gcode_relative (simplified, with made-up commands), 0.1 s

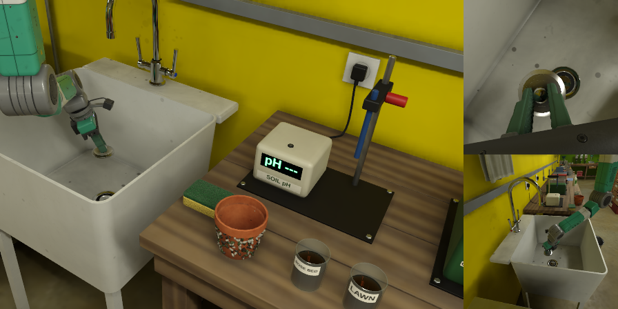R 235 -167 175, -4 -35 -94, -99 11 1, 19. Base. Camera -927 -14 945, 73 -38 -57, -41 -91 8

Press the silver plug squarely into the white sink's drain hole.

G91 G1 X-9.5 Y3.1 Z-20.8 A0.0 B0.1 C-0.4 S1.4
